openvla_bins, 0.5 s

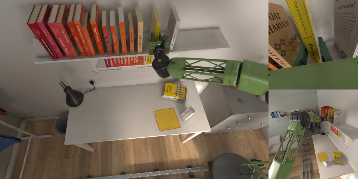R 121 -321 850, -9 -86 50, 100 -8 3, 31. Base. Camera 2093, -2 -50 -87

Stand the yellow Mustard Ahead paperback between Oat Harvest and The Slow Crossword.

129 135 122 128 128 128 72 128 128 128
